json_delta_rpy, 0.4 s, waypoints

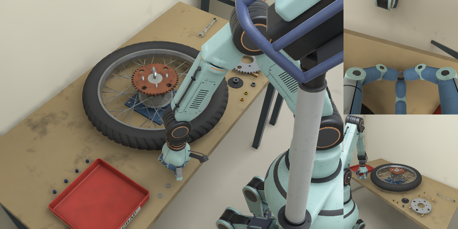R 269 259 26, 0 -1 -100, 18 98 -1, 11, tips 0 -13 133, 12 7 133, -11 7 133. Base. Camera -168 777 1083, 44 -49 -75, -76 -66 -1

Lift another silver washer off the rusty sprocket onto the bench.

{"arm": {"position": {"x": -3.1, "y": 2.0, "z": -29.2}, "rotation": {"roll": -0.1, "pitch": -0.3, "yaw": 0.1}, "grip": 0.00, "thumb": {"thumb_x": 0.0, "thumb_y": 3.9, "thumb_z": -2.3}, "index": {"index_x": -4.5, "index_y": -2.5, "index_z": -3.2}, "middle": {"middle_x": 3.3, "middle_y": -2.3, "middle_z": -2.5}}, "base": {"forward": 0.1, "left": 0.1, "turn_left": 0.0}}
